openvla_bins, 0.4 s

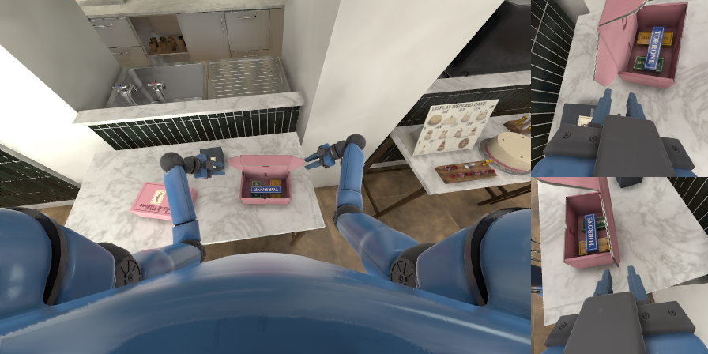R 205 -65 853, -69 31 66, 2 -90 44, 30. L -203 -36 809, 57 7 82, 9 99 -14, 30. Base. Head 0 60. Camera 866, 0 -50 -87

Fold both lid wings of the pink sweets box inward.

126 129 128 130 127 130 81 128 106 158 78 160 134 81 128 128 128 128 128
